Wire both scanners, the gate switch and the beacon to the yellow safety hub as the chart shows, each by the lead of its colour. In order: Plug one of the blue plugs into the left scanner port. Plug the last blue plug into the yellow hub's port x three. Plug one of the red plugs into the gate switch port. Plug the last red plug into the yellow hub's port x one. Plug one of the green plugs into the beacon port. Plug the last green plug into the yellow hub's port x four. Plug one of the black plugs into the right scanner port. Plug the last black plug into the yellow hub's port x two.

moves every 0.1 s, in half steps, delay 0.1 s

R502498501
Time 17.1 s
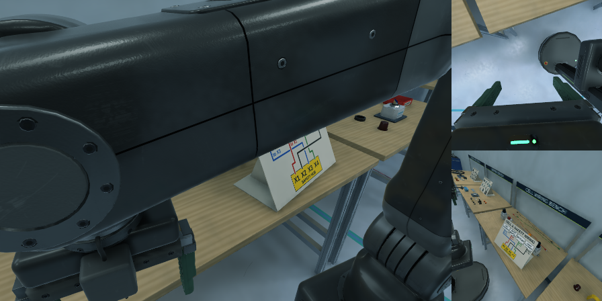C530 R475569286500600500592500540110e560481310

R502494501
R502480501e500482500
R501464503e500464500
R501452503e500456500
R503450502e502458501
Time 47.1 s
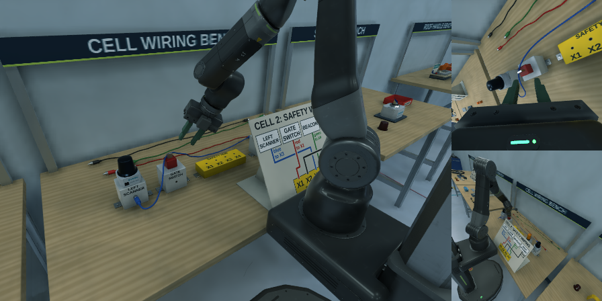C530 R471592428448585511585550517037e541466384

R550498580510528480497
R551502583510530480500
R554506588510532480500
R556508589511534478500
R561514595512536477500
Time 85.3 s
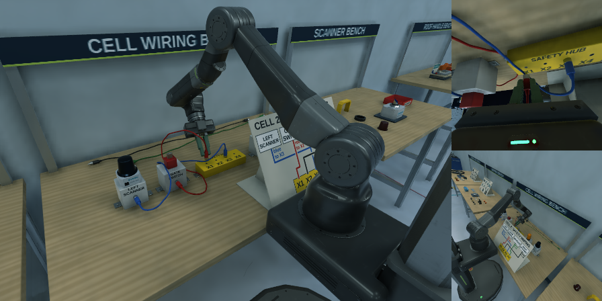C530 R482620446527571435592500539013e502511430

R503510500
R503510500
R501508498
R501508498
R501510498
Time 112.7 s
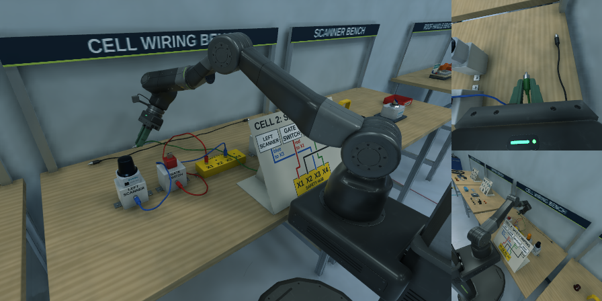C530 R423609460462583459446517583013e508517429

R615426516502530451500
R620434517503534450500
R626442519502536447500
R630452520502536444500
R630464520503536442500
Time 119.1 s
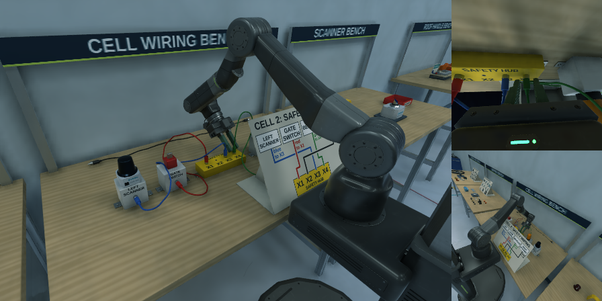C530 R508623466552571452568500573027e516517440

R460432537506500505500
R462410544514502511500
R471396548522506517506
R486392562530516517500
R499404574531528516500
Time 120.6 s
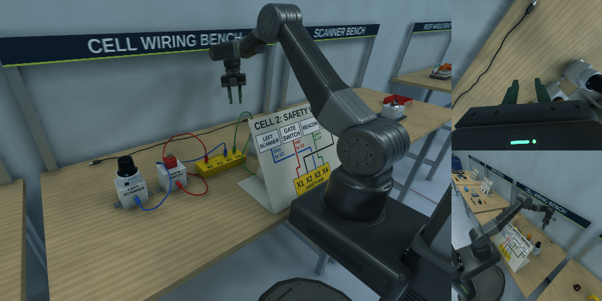C530 R515600535513599497597487478033e539512456

R544566605534548498500
R542568604531544498500
R537564595527538498500
R532554581522532497500
R524542558517522498500
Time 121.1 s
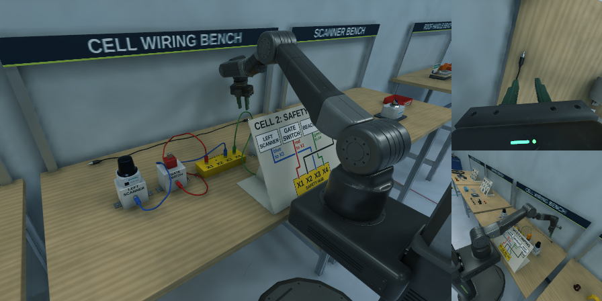C530 R526617562517597518579497439033e541534469

R516528535511514498500
R506512515508506499500
hold
hold
hold
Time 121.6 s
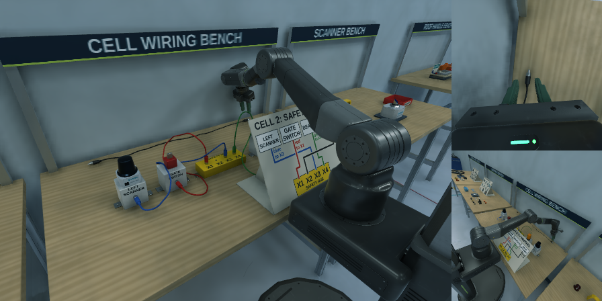C530 R529622569520595523573501432033e542539471

hold
hold
R498498496
hold
hold
R500498497
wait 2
R494494488499502502500
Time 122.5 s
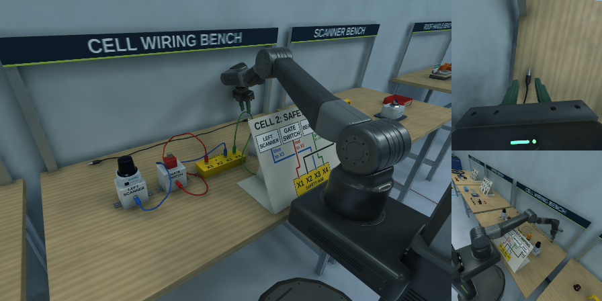C530 R528622569520595523573501432033e541539471

R487488478499504502500
R477478460498506503500
R468472446496510505500
R456468432495514506500
R449472422494516505500
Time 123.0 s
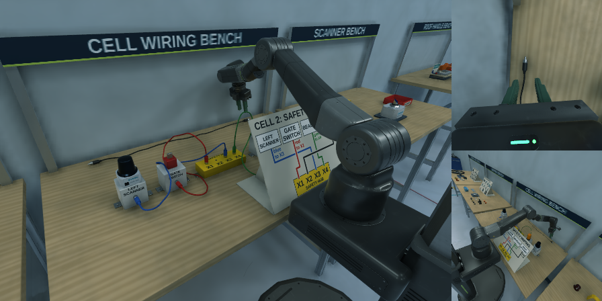C530 R521617558518596519568502426033e538528465

R451478426494514505500
R458484436494512505500
R471490456495508504500
R482494471498506503500
R492496484
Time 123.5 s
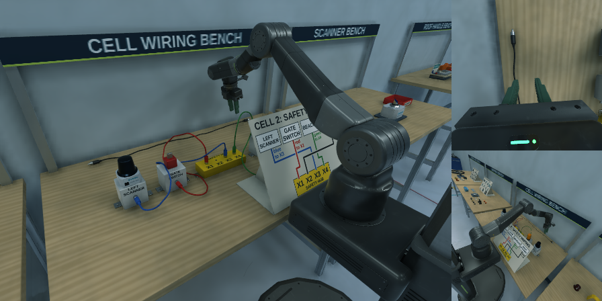C530 R511614544516598514560501420033e534520458

hold
hold
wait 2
B500499500
B500491500
B499476500
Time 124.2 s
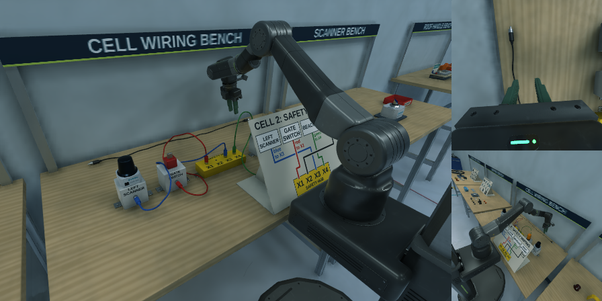C530 R511613543516598513560501420033e535519458

B498461500
B498451500
B498449500
B499454500
B499466500
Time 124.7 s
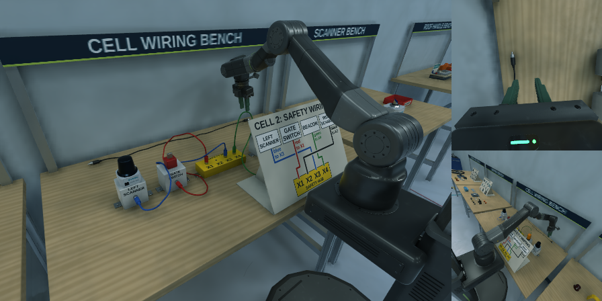C530 R532614557516598513560501420033e555519471

B499481500
hold
hold
hold
hold
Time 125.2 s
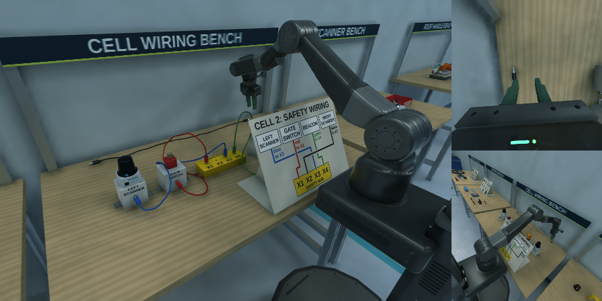C530 R535613559516598513560501420033e559519474

hold
hold
hold
R495506506
R487518518
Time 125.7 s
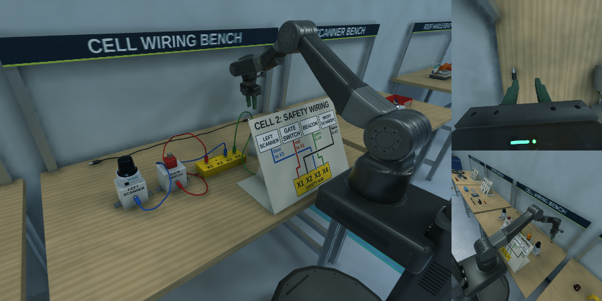C530 R535614560516598513560501420033e559520474

R477532530498500499500
R472538537
R476534532
R483522522
R492508511
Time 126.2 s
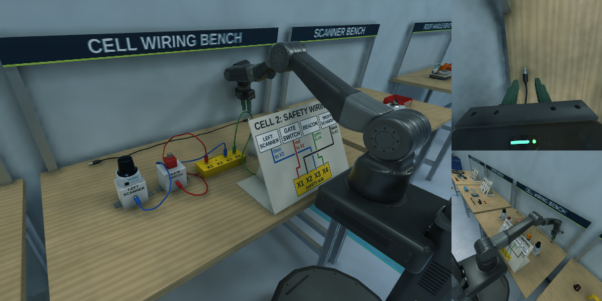C530 R529623569516598512560500420033e555538480

hold
R501498498
hold
R501500498500500500503
R502512497
R502526497500500500493
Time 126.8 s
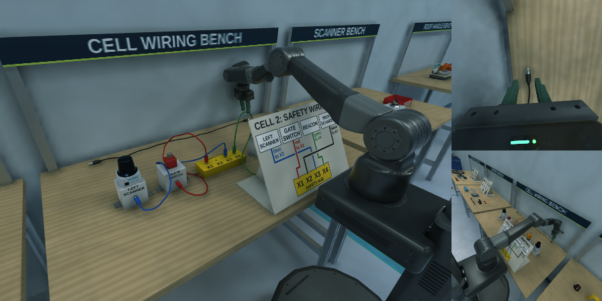C530 R528623570516598513560500420033e554540481

R502540497
R502548497500498500488
R504544495
R502534497
R501520496
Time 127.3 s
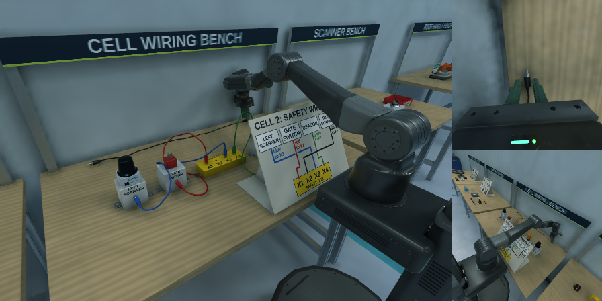C530 R529634569516598512560500420024e554546482

R501510496
R501500498
hold
hold
R500498497500500500476
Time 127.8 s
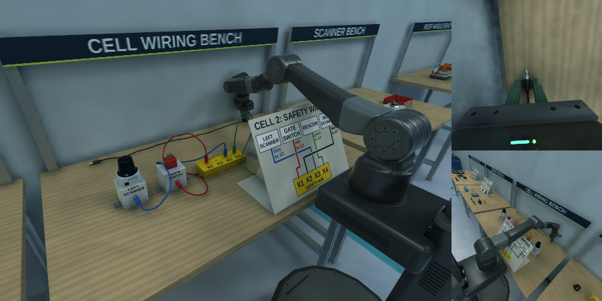C530 R529637569516598512560500420024e554547482

hold
hold
hold
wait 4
R503484490
R506466479
